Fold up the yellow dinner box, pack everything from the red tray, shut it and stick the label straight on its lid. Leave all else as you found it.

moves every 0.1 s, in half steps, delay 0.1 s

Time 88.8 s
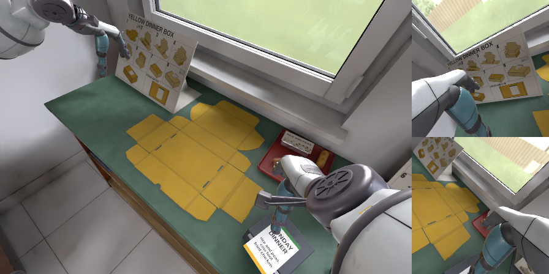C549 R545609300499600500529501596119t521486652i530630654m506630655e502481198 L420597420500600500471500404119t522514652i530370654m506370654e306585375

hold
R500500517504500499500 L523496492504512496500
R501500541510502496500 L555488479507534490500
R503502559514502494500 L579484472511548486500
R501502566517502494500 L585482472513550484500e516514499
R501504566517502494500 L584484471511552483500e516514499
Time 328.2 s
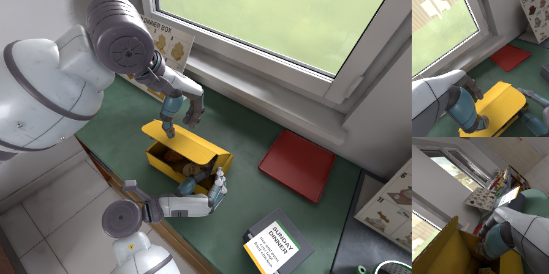C549 R510621323551508586586500449000t522549653i530568654m506568655e505646194 L487594339492599488432486428045t521475653i530410654m506409654e379586285

L493506504
L484512507
L483518503
Rt498507498i500492497 L487520499
L493522496501500499500
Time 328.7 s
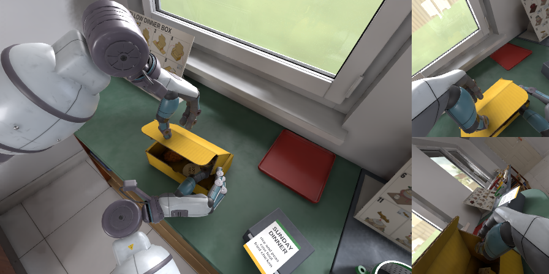C549 R510621323551508586586500449000t522549653i530568654m506568655e505646194 L484596340492599488432486428044t521474653i530410654m506409654e377587284

L494524494506500497500e477512491
L496526493511500494500
L496526496516500490500
L500528500520500486500
L501528504521500485500
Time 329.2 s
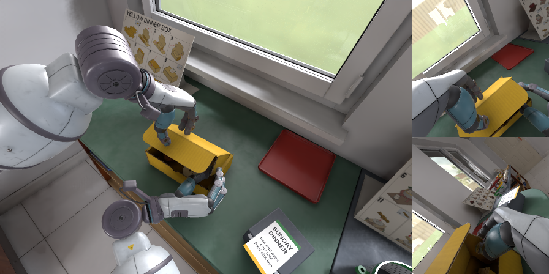C549 R510621323551508586586500449000t521549653i530567654m506568655e505645194 L483601339497600497432496427044t521474653i530410654m506409654e371591282

Rt500506498i499494497m500498499 L504528507518500487500
Rt501505499i499495498 L504526510511500492500t500499500
Ri499494498 L504520507
Ri500494498 L503512506
Ri500495498 Lt500498500
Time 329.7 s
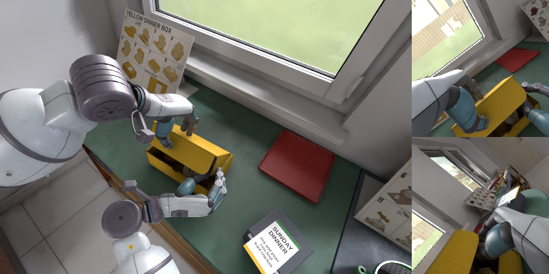C549 R510621323551508586586500449000t520548653i529568654m506568655e505645194 L485606341505600508432509427045t521475653i530410654m506409654e365597278

hold
Rt501504499i500496499m500499500
Rt500501500i500499500 Lt501497500
R500500500t500499500i500500499m500500499
R499500499i500500499m500501500
R496502496t500499500i500501500
R489502483t500499500m500501500e506506492
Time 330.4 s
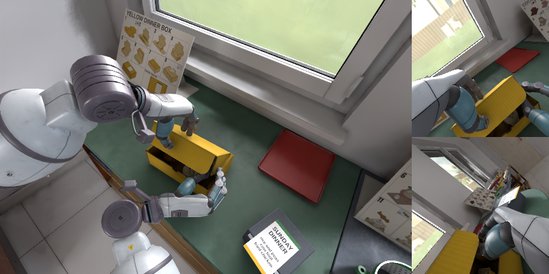C549 R509620323551508586586500449002t520547653i530569654m506570655e505646193 L485606341505600508432509427045t521475653i530410654m506409654e365597278

R485502467t500497500i500503500m500503499
R499500453t501493500i500507500m500507499 Lt500496499
R520500446497500500500t501490500i500511500m500509500
R543494449484494496500m500507500e557516452
R552486459469488489500t501495500i500503500e578504456 Lt500498500
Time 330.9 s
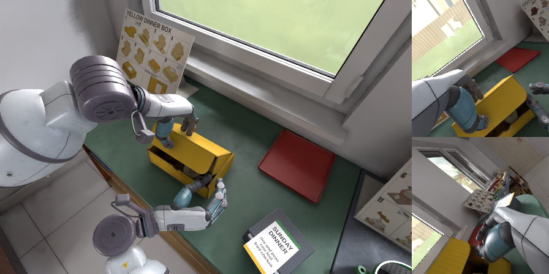C549 R510621312550510586586499450019t520539653i530579654m506578655e511650184 L484606341505600508432509427044t521473653i530409655m506409654e365598278

R551478478455482483500e585492469
R541474493444478480500e579480486
R535470504439476479500e575472502
R531468509439476479500e572464510 Lt501498500
R530472510439476479500e569458516
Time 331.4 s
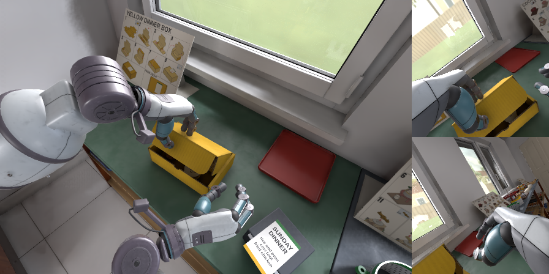C549 R521615308539542582590466474024t521536653i530580654m506580654e532645181 L485606341505600508432509427044t521474653i530410655m506409654e365598278

R530470510438476480500e566452521 Lt501498500
R530472510439476481500e564450527 Lt501498500
R528472511439476481500e559446531 Lt502498501
R530474513438474480500e555440533
R527472516441472480500e552436536
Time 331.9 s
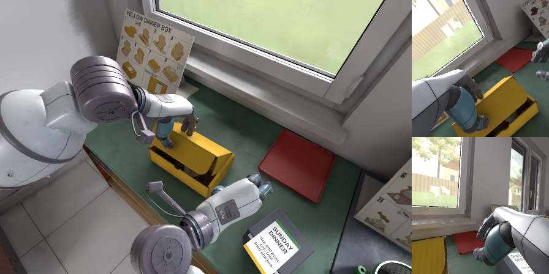C549 R527610310536571560584447513024t521536653i530580654m506580654e545634187 L485606341505600508432509427044t521474653i530410655m506409654e365598278

R527478518443468483500e552438530 Lt501498500
R525484526448460487500e549440521
R522488534455450494500e549446507
R520494540462444501500e551452497
R517500545467440507500e548456492 Lt501498499
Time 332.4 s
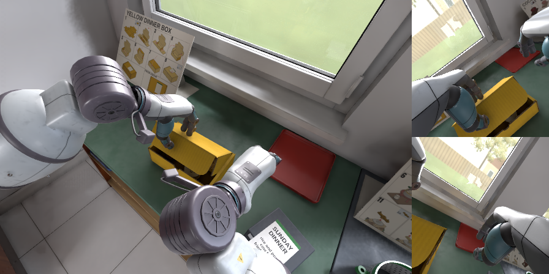C549 R534606315532590530559456567024t521536653i530580654m506580654e561616194 L484606341505600508432509427044t522475654i530410654m506409654e365598278

R517502548472438511500e542456495
R514504551474436514500e537454500
R514504551473436515500
R514504551473436515500
R511504551474436514500
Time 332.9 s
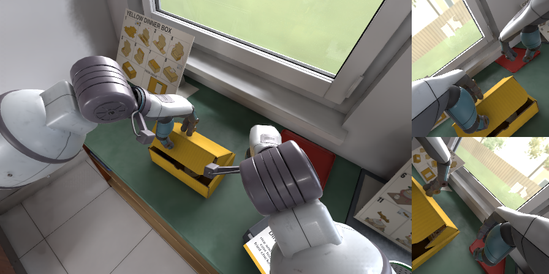C549 R537607327512598516514482597024t521536653i530580654m506580654e569602197 L485606341505600508432509427045t522475653i530410654m506409654e365597278

R504508558476436513500
R491512565479438513500 Lt500497500
R463524573484444510500
R435536582493452504500
R418544587499456501500
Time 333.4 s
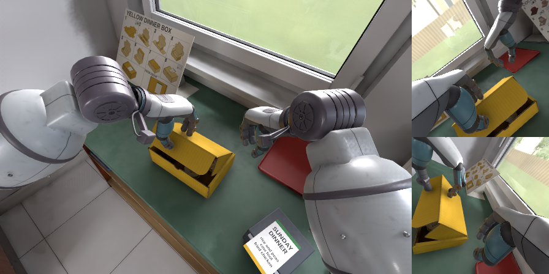C549 R533610342500600500462500592024t521536653i530580654m506580654e557589216 L485606341505600508432509427045t521475653i530410654m506409654e365597278

R418544585501458501500
R425552575501464501500
R436560558503472500500
R457568528501482499500
R479568501
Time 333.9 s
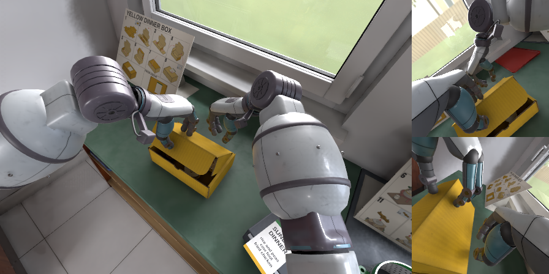C549 R514623361500600499434500575024t521536653i530580654m506580654e533582233 L484606341505600508432509427044t521475653i530410654m506409654e365597278

R490552487 Lt500497499
R492532483
R493520487
Rt505498500i500501500 Lt501495500
Rt506499500 Lt502494500
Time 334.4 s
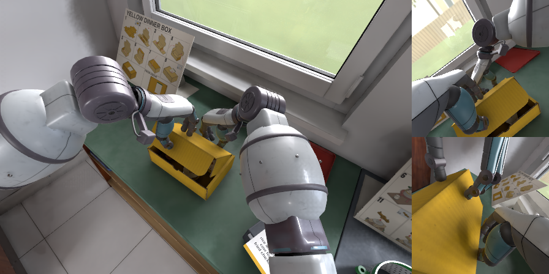C549 R511632359501600500433501574023t518536653i530580654m506580654e534587231 L484606341505600508432509427046t520476653i530410654m506409654e365597278

hold
Rt506499501
Rt507499501
Rt507498501 L500508500506502497500
Rt507499501 L499518499511506492500t502494499
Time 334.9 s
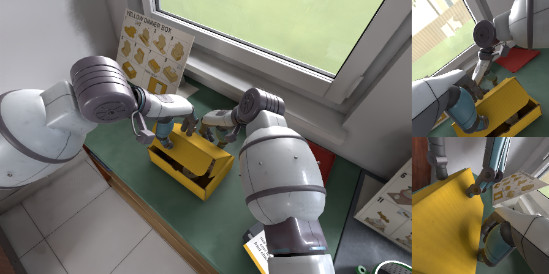C549 R511632359500600499433501574024t519536653i530581654m506580654e534587231 L484606341505600508432509427045t521475653i530410654m506409654e365597278

L496526496516510487500
L496530496516510487500t502495500
L496532499514506489500
L499532499513504490500
L500526500511502492500t501497500
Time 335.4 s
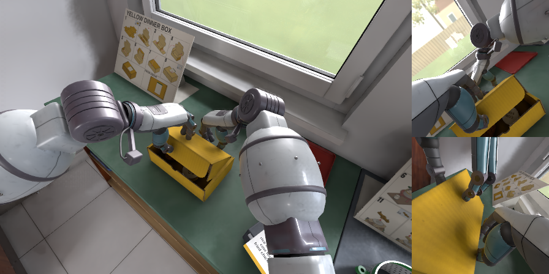C549 R511632359500600500433501574025t522535654i530581654m506580654e534587231 L484611340514597519429523434043t522473653i530410654m506409654e357603273

Rt505501500 L501516501
hold
hold
L497514497509502494500
L492524491517502486500t500497499
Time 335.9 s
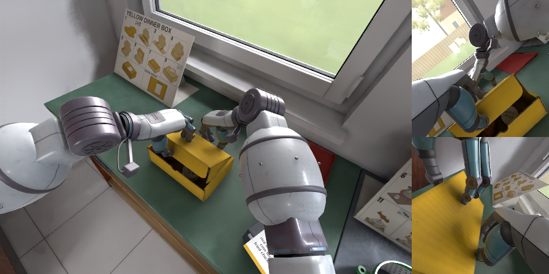C549 R512632359500600500433500574025t522535654i530581654m506580654e534587231 L484613340517596523429528435043t522473653i530410654m506409654e355606270

L487528487521502482500e451534456
Rt504501499 L486526486523502483500t499498500
Rt503501499 L486524486523502483500t499498500i500501500
Rt501501499 L490524484518502485500t499499500
Rt500501500 L492518489513502490500t499499500
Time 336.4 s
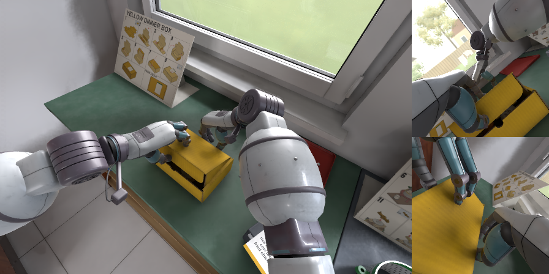C549 R511632359500600500433500574024t524536653i530581654m506580654e534588231 L481618338530587539433548443044t522473653i530408655m506409654e344614260

L496510496507500496500t499499500i500503500
Rt500501500 Li500504500
Rt500501500 Li500505500
Rt499500500
Li500505499
Rt499500501 L500502500497502500500i500505499
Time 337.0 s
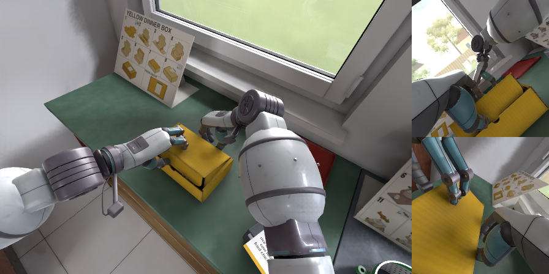C549 R511632359500600500433500574024t523536653i530581654m506580654e534588231 L480620336534583544435554447045t521474653i530408655m506409654e342617256

Rt499500501 L494498497482504510500
L486496494467504518500i500505499
L484498493465506521500i500507499
L487510490470506515500t500501500
L493518496483502508500
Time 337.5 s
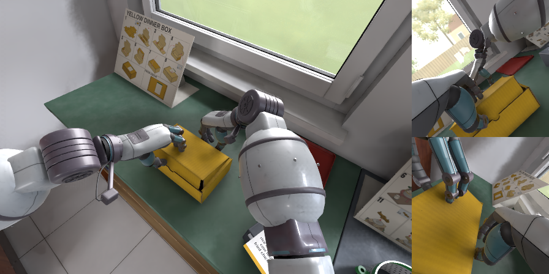C549 R511633359500600500433500575024t522536654i530581654m506580654e535588231 L478620335526592528429538440043t521473653i530410655m506409654e342608262

L497528497493500504500
L500528500
L499524501i500503499
L499520501i500502499
L500520503i500501499
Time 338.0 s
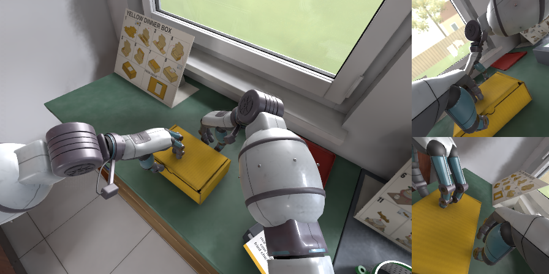C549 R511632359500600500433500575024t522536654i530581654m506580654e535588230 L477625333523595520427531438044t521475653i530412654m506409654e342608263

L500516503t501499500i500501500
Lm500500501
hold
Li499500501
hold
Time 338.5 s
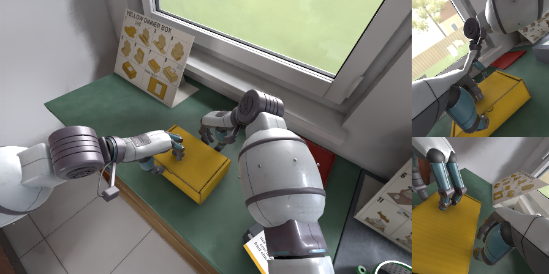C549 R511632359500600500433500575024t522536654i530581654m506580654e535588230 L477627333523595520427531438044t522475653i530412654m506409654e342609262

hold
R500502503 Li500499500
Li500498500
hold
hold
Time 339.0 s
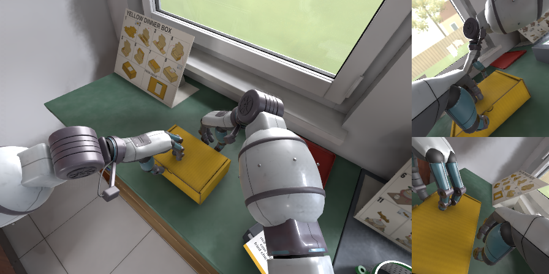C549 R511633359500600500433500575024t522536654i530581654m506580654e534588231 L477627333523595520427531438044t522475653i529411655m506410655e342609262

R507476510t500499499m500501500 L499494499t500499500i500503500m499502500
R511446514501502501500 L496482496i500506500m500505500
R507412499506506500500e537478492 L496468496
R503406472508512497500 L496460493i501506500m500505500
R497432449516520496500 L499462496499504501500i501506500m500505500e497476514
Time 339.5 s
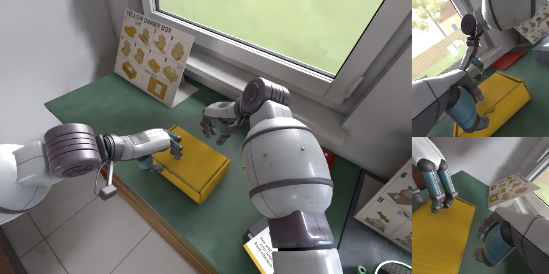C549 R512623360500600501435499576025t522535653i530581654m506581654e537584231 L476624333523595520428531438039t522474653i529415655m506414655e341607263

R492474435520526497500 L501466501499506501500i500506500m500505500e499474516
R489500429520526497500 L500472508499506501500i500506500m500505500
R486502426521528499500 L500474514499508504500i500506500m500505500
R482500414525534497500 L501478530499518507500i500506500m500505500
R481500398530538496500 L505484542497526508500i500506500m500505500
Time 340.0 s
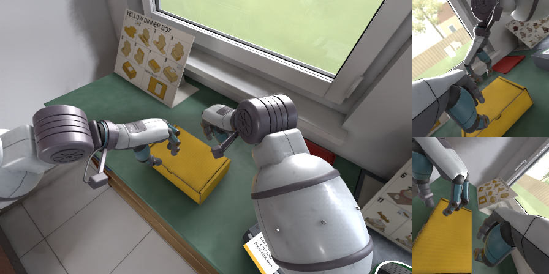C549 R510613343506598520455485588025t522535653i530581654m506581654e558603207 L476615334522596518423528443030t522474653i530425655m506422655e342600268

R479500388533542496500 L508486551497532511500m500505500
R476502380535546496500 L508486554496534513500m500505500
R474502374538550493500 L510484558494536514500t500495499i500503499m500501499
R472502373538550493500 L508486559494536514500t500496500i500501500m500501500
R472502373537550492500 L510486558496536513500t500494500m500502500
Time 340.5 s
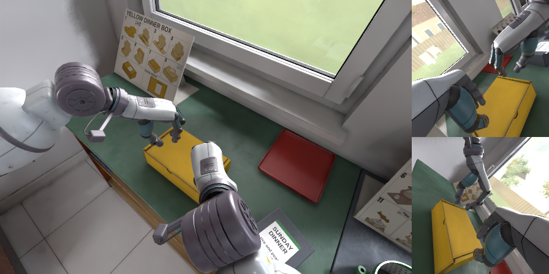C549 R505612313523587544491457590025t522535653i530581654m506581654e558628181 L477611348515598509407517468021t522471653i530431655m506428654e356591278

R472502373537552492500e434590428 L508486557497536514500t499494500i500499500
R471502374537554492500e425582433 L510484555497536514500t499493500
R472502375538554490500e421574437 L511486557497536514500t500494500
R488514383538552490500e431564433 L511488557497536514500t500494500
R507532394537552492500e444554429 L510488555497536514500t500494500
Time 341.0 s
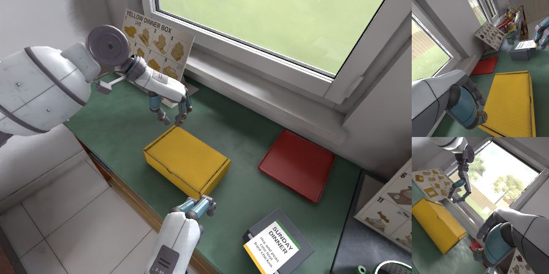C549 R499611281549567556524429566025t522535653i530581654m506581654e541649162 L479608362505600502400505500012t521462653i530430655m506430654e379580287

R539556411537552492500e465538422 L507488538499524510500t500495500
R564574428537552492500e483524424 Lt500495500
R584566465528542492500e506508446 L500500503501500504500t500499500i500501500
R592546502517528494500e523494475 Lt500496499i500503499m500502500
R575524519507514496500 L500502503t500498500i499500500m500499500
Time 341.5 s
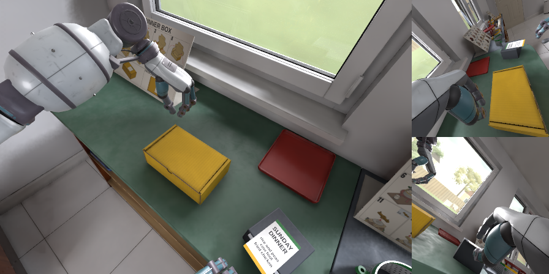C549 R512623263571550550539413530025t522535653i530581654m506581654e538654147 L480606368500600500401500515005t522456653i530430655m506430654e390573289

R541514513501506499500 Lt500497500i500501500m500501500
Lt500500501i500498500m500499500
R500500500500502500500 Li500499500
hold
hold
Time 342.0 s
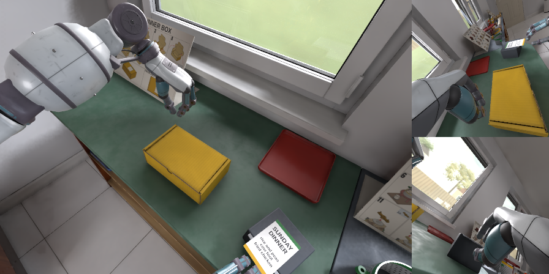C549 R522626266575547547540412524025t522535653i530581654m506581654e541652146 L480606368499600500401499514003t522454654i530431654m506430654e390573289

R523498514
R541496527
R547496530e527486510
R538500524e524486507
R523500514
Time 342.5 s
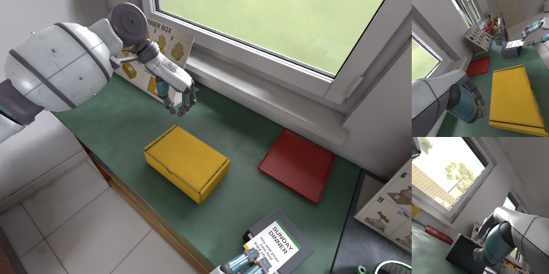C549 R530625271575547546540412524025t522535653i530581654m506581654e545650148 L480606368499600500401499514004t522454654i530430654m506430654e390573289

hold
hold
hold
hold
hold
hold
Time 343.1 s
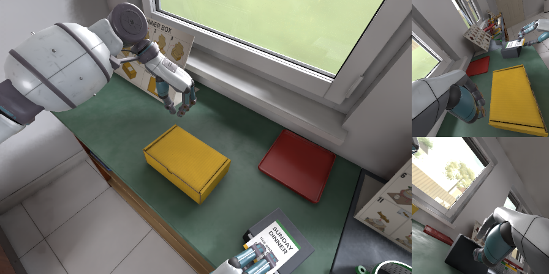C549 R532626272575547547540412525025t522535653i530581654m506581654e546650148 L480606368499600500401499514004t522454654i530430654m506430654e390573289

R500500497
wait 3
Rt500502500i500498500m500497500
Rt500504500i500497500m500495500
Ri500497500m500495500
Rt500503500i500496500m500495500
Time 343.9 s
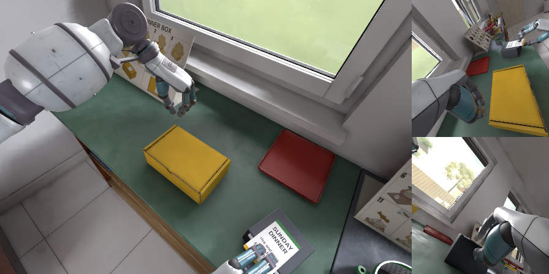C549 R532626272575547547540412525020t522538653i530578654m506578654e546650147 L480606368499600500401499514004t522454654i530430654m506430654e390573289

Rt500503500m500495500
Ri500496500m500495500
Rt499503500i500496500m500495500
Rt499503500i500496500m500495500
Rt500503500i500496500m500495500
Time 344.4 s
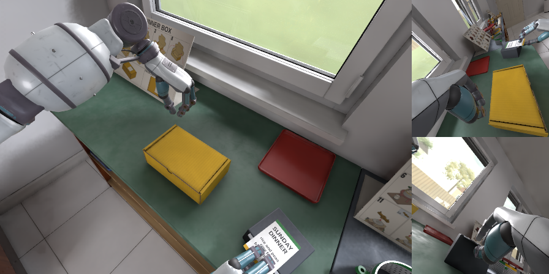C549 R532626272575547547540412525009t521542653i530573654m506570655e546650147 L480606368499600500401499514004t522454654i530430654m506430654e390573289

Rt500503500i500496500m500495500
Rt500503500i500496500m500500499
Rt500499500i500496500m500500499
Ri500496500
Rt500503499i500499499m500497499
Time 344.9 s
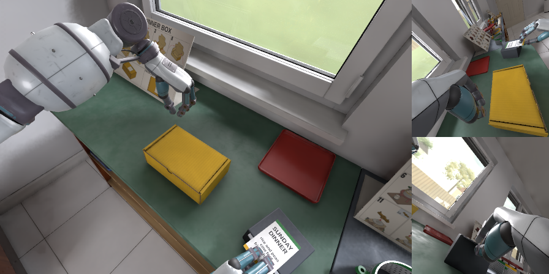C549 R532625271575547547540412525004t521544653i530567655m506568654e546650147 L480606368499600500401499514004t522454654i530430654m506430654e390573289

Rt501507498i500498498m500496499
hold
R500488500t501507499i500497499m500496499
R497468500
R496448499t500506498i500496499m500495498
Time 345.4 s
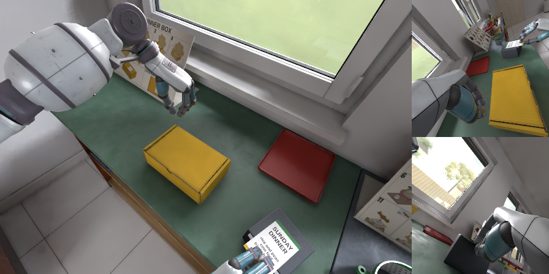C549 R532624271575547547540412525000t522547652i530566654m506566655e546649148 L480606368499600500401499514004t522454654i530430654m506430654e390573289

R492436497t500506498i500495499e504494527
R492426497t500506498e506490534
R494420497e503490537
R486420508503498500500e496490544
R472434528507494499500t500507498m501497499e487492555
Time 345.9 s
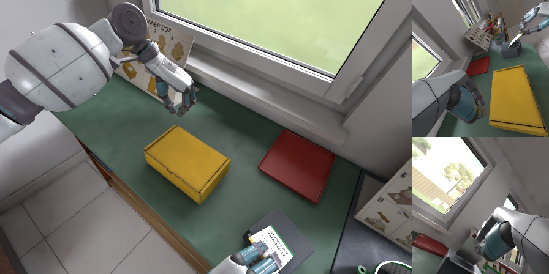C549 R530605271575547547540412524000t522547652i530565654m505564654e546647157 L480606368499600500401499514004t522454654i530430654m506430654e390573289

R456456552513492496500e479494558
R445486572516488493500e473496552
R437506582518486493500e472496548
R439512583520484494500e470496547
R439514583520484494500e470496547
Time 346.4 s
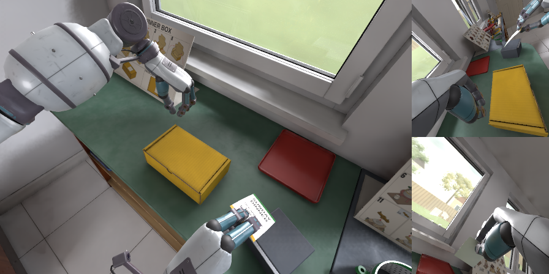C549 R518598285572539557535408518000t522547652i530565654m506564654e540646169 L480606369499600500401499514004t522454654i530430654m506430654e390573289

R437514585520484494500e470492549
R437514585518484496500e469490551
R437512585518482496500e470486552
R437514585518484496500e466486554
R437518585517484494500e462484555
